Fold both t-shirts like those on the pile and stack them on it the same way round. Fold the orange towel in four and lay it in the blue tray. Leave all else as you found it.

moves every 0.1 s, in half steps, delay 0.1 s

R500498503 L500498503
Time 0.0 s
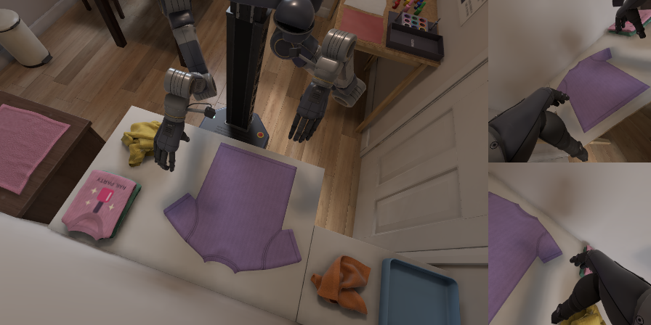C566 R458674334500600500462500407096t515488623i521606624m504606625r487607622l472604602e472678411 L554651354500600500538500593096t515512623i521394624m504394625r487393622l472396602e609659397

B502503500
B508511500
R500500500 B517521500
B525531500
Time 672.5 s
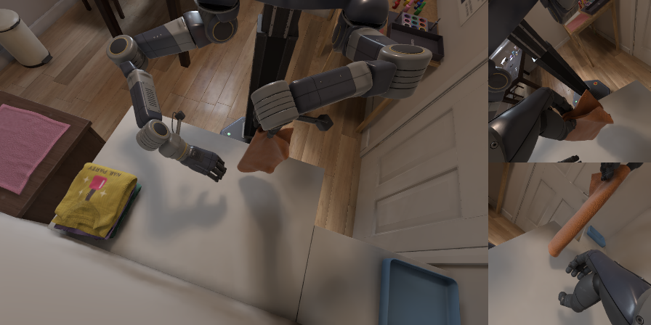C566 R485683324517598496596482479040t515519624i521574626m504575625r487575622l472577609e419635399 L527633332497599489477489403001t516458622i521442626m504443625r487448622l473447609e587584343

hold
hold
hold
hold
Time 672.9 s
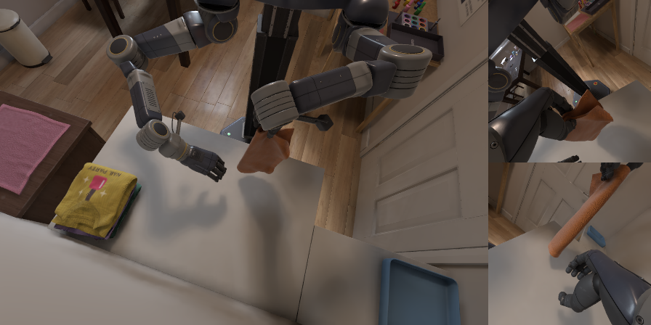C566 R485683324517598496596482479040t515519624i521574626m504575625r487575622l472577609e419635399 L527633332497599489477489403001t516458622i521442626m504443625r487448622l473447609e587584343

hold
hold
R516482518491502505500 L505500493500486500500
R531464534483504508500t500499500i500501500m500501500r500501500 L506502486500472500500
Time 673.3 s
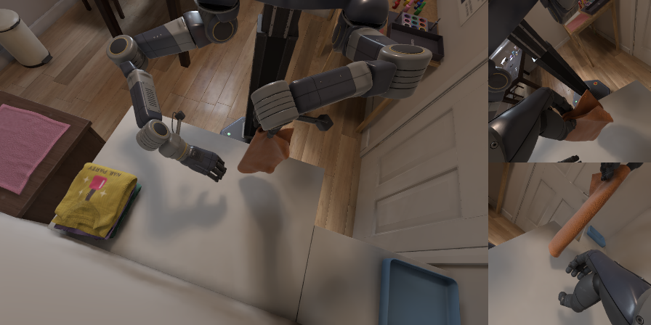C566 R486682326516598494596483479040t515519624i521574626m504575625r487575622l472577609e419634400 L527634331498599489481489403001t516458622i521442626m504443625r487448622l473446609e588584343

R538458541480504510500 L508504482500468500500
R539460537480506510500t500499500r500501500l500501500 L508504482500468500500e513502499
R538460533478506509500r500501500e488462525 L508502482500468500500
R538460530478506509500t500499500i500501500m500501500r500501500l500501500e491458517 L507502480499468501500e517510495
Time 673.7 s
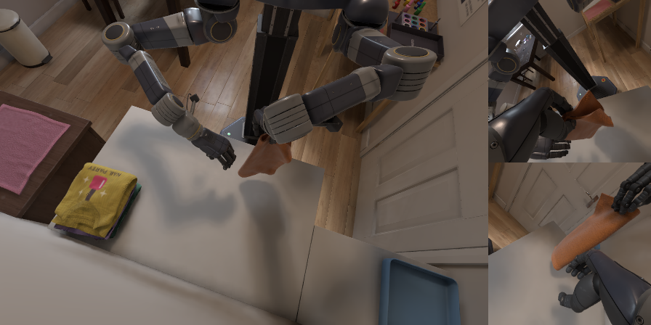C566 R494673333508597477596487477042t515518624i521575626m504576625r487576622l472578609e415627407 L529634327501599489505489401001t515458622i521442625m504443625r487448622l473447609e591585342

R540460529480506510500 L507504480499468501500e519514494
R541462525480506510500t500499500r500501500l500501500 L507504480501468501500
R540462520478504509500 L507502480501470501500
R540462517478504509500t500499500i500501500m500501500r500501500l500501500 L508502482499470501500e520518492
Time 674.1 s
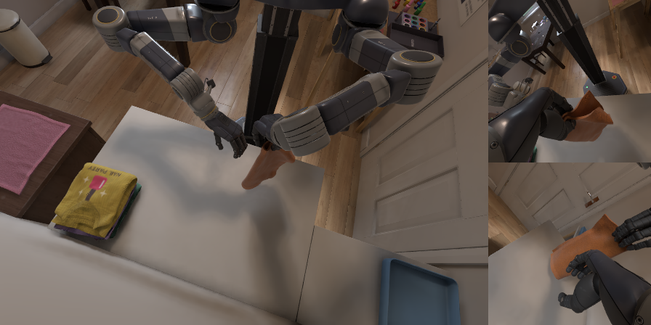C566 R502664337500592462596490475044t515518624i521576626m504576625r487577622l472579609e414617407 L530635322503599490528490405001t515458622i521442625m504443625r487448622l473447609e595587341

R540462515480506510500 L506502483499468501500
R541462512480506510500t500499500r500501500l500501500 L505504482500468500500
R539462507480504510500 L507504480500468500500
R538462503478504509500t500499500i500501500m500501500r500501500l500501500 L507502480499468501500
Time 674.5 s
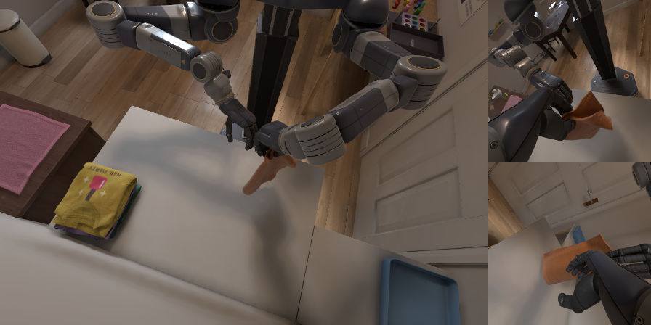C566 R510656339491585448596493473045t515517624i521577626m504577625r487578622l473580609e416611399 L531636318506599491551489414001t514458622i521442625m504442625r487448622l473447609e600590341

R538462500478506509500 L505502482499470501500
R541462498480506510500t500499500 L506502483500470500500
R544464495480504510500 L506502483500468500500e517512498
R546464494478504512500t500499500i500501500r500501500l500501500 L507504480500468500500e519518497
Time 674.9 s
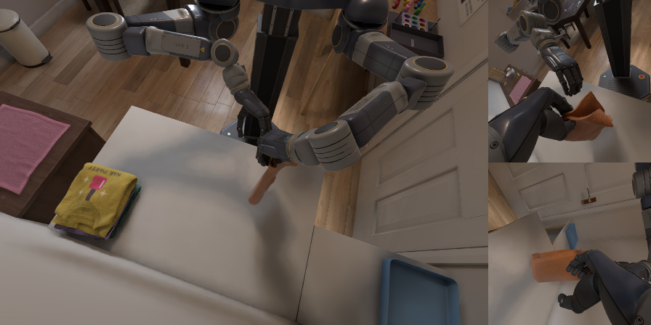C566 R518648338484575436595496470047t515516624i521578626m504578625r487578622l473580609e424608382 L532637313508599492570489429001t514458622i521443625m504442625r487448622l473447609e604591341

R547462495478504512500 L507504480499468501500e520514498
R548462494478504512500t500499500m500501500 L507502480499468501500e518504502
R549464491480504510500 L506502483500468500500e518500505
R550464490478504509500i500501500r500501500l500501500 L506502483500470500500e514496503
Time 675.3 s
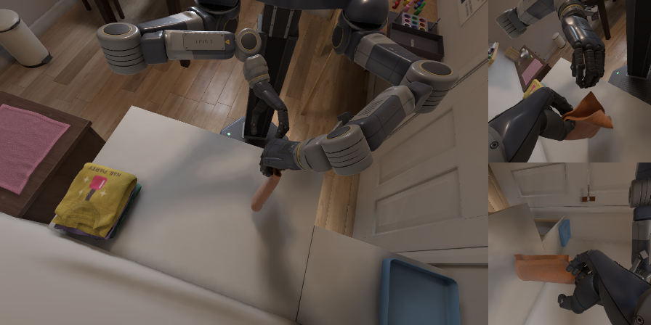C566 R528639335476562426595498468048t515515624i521578626m504579625r487579622l473581609e440599364 L533638309509599494585489448001t514458622i521443625m504442625r487448622l473446609e609592341

R550464490478504509500 L505502482499470501500
R546466488480504510500 L505502482499470501500
R529478493 L505500490500482500500
R510492499 L501498499500494500500
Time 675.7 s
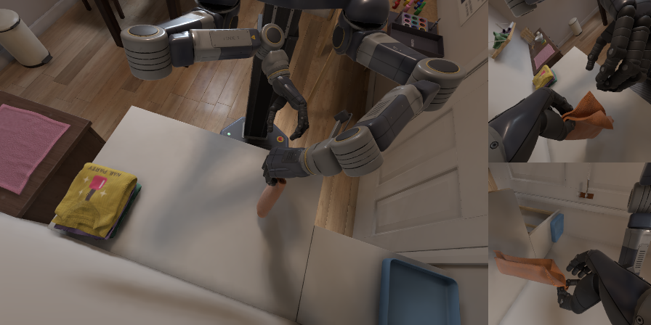C566 R537632333470550419594500465049t515515624i521579626m504579625r487580621l473582609e456592355 L534639305510599496593490465001t513458622i521443625m504442625r487448622l473447609e612591342

L497498503
hold
hold
R503500503499500501500
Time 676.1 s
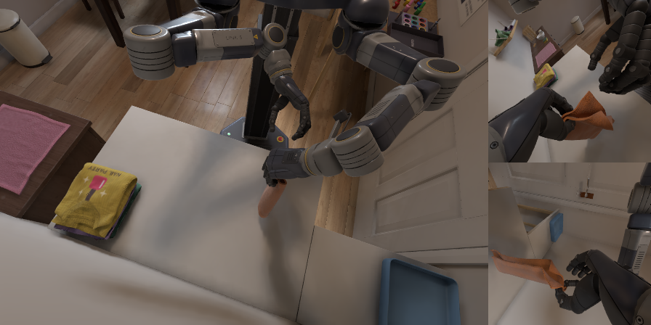C566 R537632332470550419594500465049t515515624i521579626m504579625r487580621l473582609e456592355 L534639305510599496593489466001t513458622i521443625m504442625r487448622l473446609e612591342

hold
hold
hold
hold
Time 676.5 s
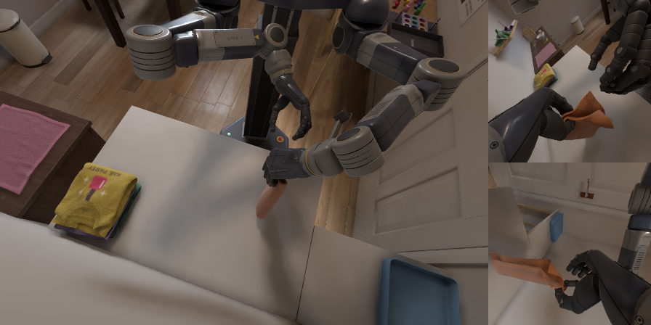C566 R537632333470550419594500465049t515515624i521579626m504579625r487580621l473582609e457592355 L534639305510599496593490466001t513458622i521443625m504442625r487448622l473447609e612591342

hold
hold
hold
hold
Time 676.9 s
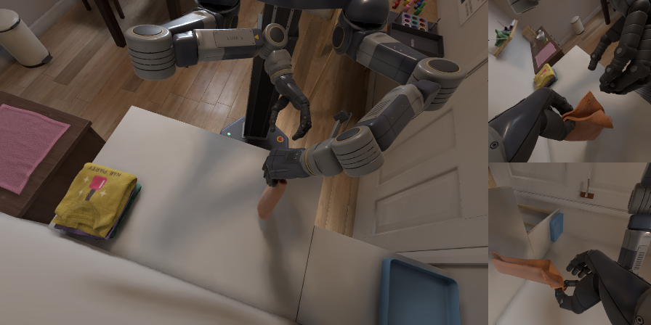C566 R537632333470550419594500465049t515515624i521579626m504579625r487580621l473582609e457592355 L534639305510599496593490466001t513458622i521443625m504442625r487448622l473446609e612591342

hold
hold
hold
hold
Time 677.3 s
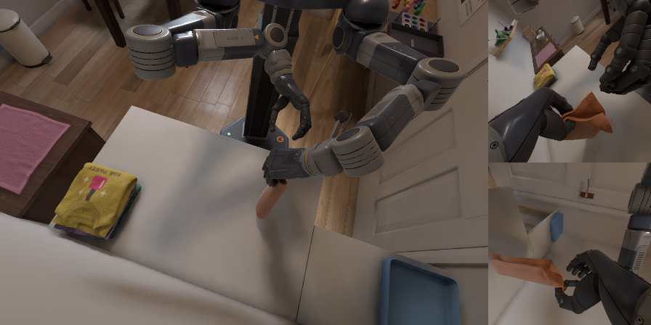C566 R537632333470550419594500465049t515515624i521579626m504579625r487580621l473582609e457592355 L534639305510599496593490466001t513458622i521443625m504442625r487448622l473447609e612591342

hold
hold
hold
hold
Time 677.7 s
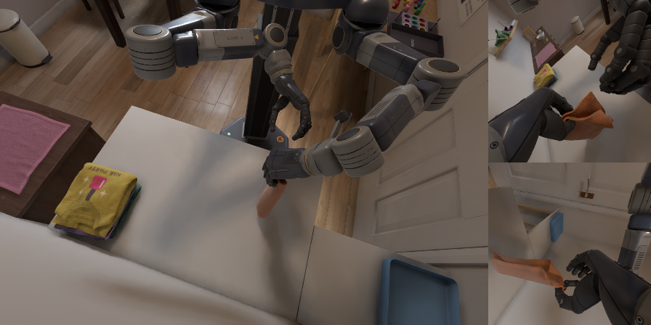C566 R537632333470550419594500465049t515515624i521579626m504579625r487580621l473582609e457592355 L534639305510599496593490466001t513458622i521443625m504442625r487448622l473447609e612591342

hold
hold
hold
hold
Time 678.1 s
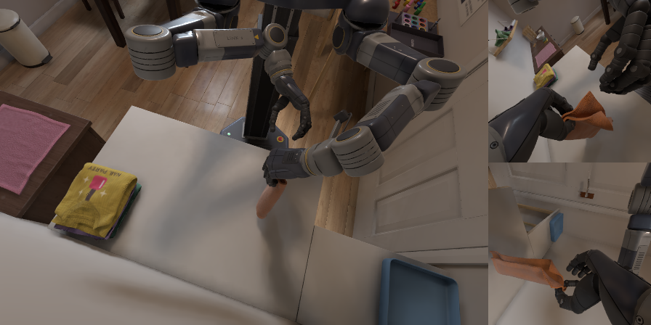C566 R537632333470550419594500465049t515515624i521579626m504579625r487580621l473582609e457592355 L534639305510599496593490466001t513458622i521443625m504442625r487448622l473447609e612591342

hold
hold
hold
hold
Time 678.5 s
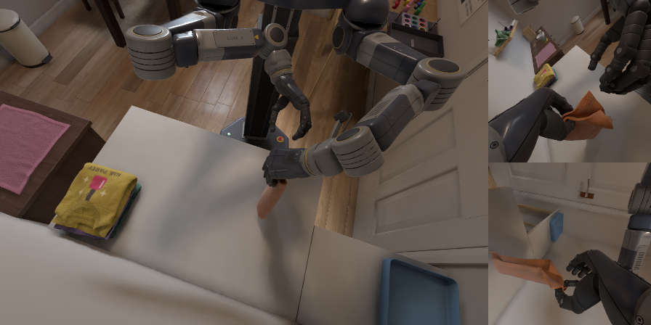C566 R537632333470550419594500465049t515515624i521579626m504579625r487580621l473582609e457592355 L534639305510599496593490466001t513458622i521443625m504442625r487448622l473447609e612591342

hold
hold
hold
hold
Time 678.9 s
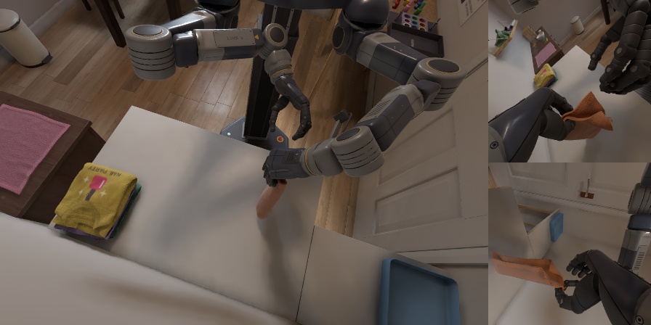C566 R537632333470550419594500465049t515515624i521579626m504579625r487580621l473582609e457592355 L534639305510599496593490466001t513458622i521443625m504442625r487448622l473447609e612591342

hold
R517514495497500500500t500498500i500501500m500501500r500501500l500501500e519500491
R535530487496500501500t500497500i500502500m500502500r500502500l500502500
R542536483494500503500
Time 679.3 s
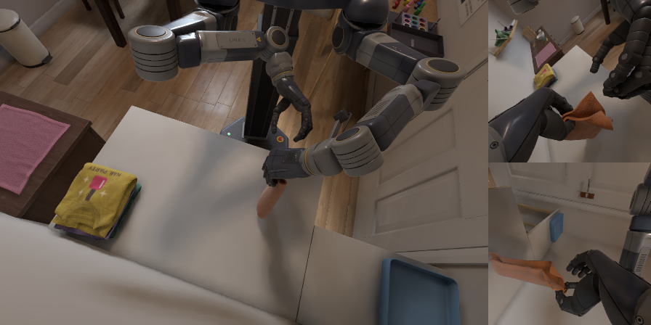C566 R541635331470548418594500465051t514514624i521580626m504580625r487581621l473583609e461592353 L534639305510599496593489466001t513458622i521443625m504442625r487448622l473446609e612592342

R540536482493500504500t501498500i500502500m500502500r500502500l500502500
R538538482491500502500
R536538483491498502500t500498500i500502500m500503500r500502500l500502500
R532540482491498502500t500498500i500502500r500502500
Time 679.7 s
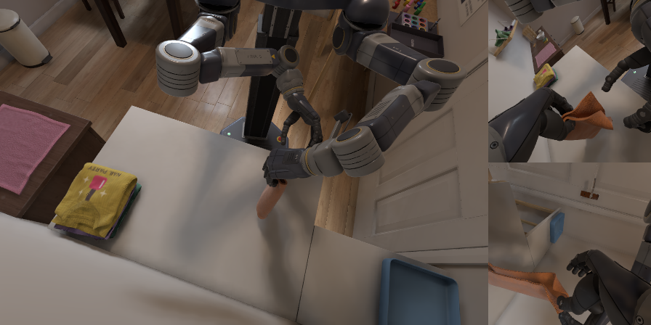C566 R549644326469543415594500465056t515512624i521582626m504582625r487583621l473585609e473598348 L534639305510599496593490466001t513458622i521443625m504442625r487448622l473446609e612591342

R528540477491500502500t500498500i500502500r500502500l500502500e539520489
R517538471491500502500
R504532463
R492524456
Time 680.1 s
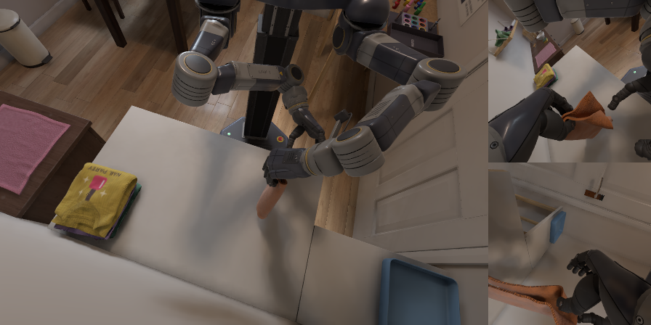C566 R553652319468537413594500465059t515510624i521584626m504584625r487585621l473587609e478602346 L534639305510599496593490466001t513458622i521443625m504442625r487448622l473447609e612591342

R488512454
R491496473500500500500
R499480493
R503472500e496480504
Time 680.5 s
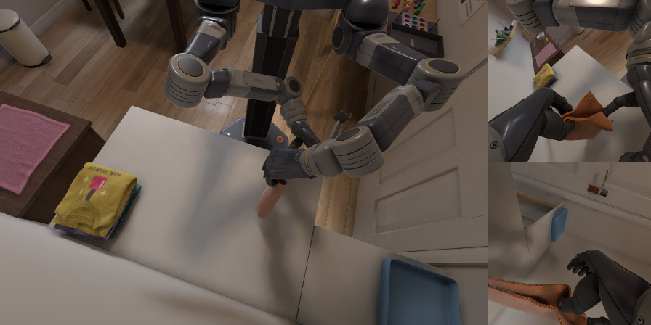C566 R552652313468537413594500465059t515510624i521584626m504584625r487585621l473587609e474602347 L534639305510599496593490466001t513458622i521443625m504442625r487448622l473446609e612591342

R504472502e498478504
R506472500e501480504
R508474500
R511474498
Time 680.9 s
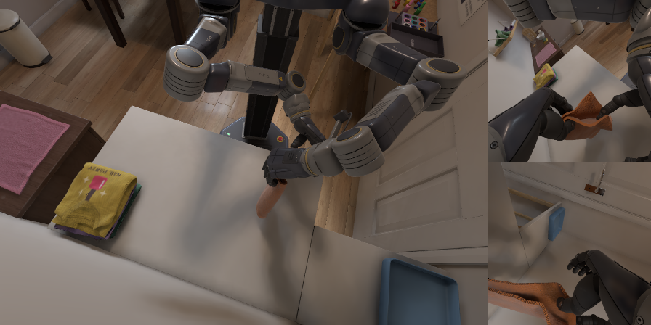C566 R553646312468538413594500465059t515510624i521584626m504584625r487585621l473587609e474598347 L534639305510599496593490466001t513458622i521443625m504442625r487448622l473446609e612591342

R514476495
R517480495
R520484495
R522486494
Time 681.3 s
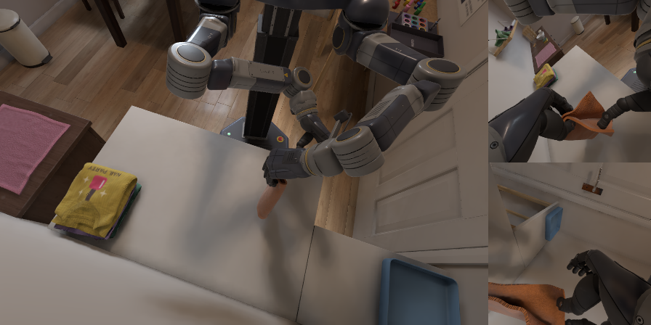C566 R557642311468538413594500465059t515510624i521584626m504584625r487585621l473587609e477596347 L534639305510599496593490466001t513458622i521443625m504442625r487448622l473447609e612591342

R520488492
R513494496
hold
hold
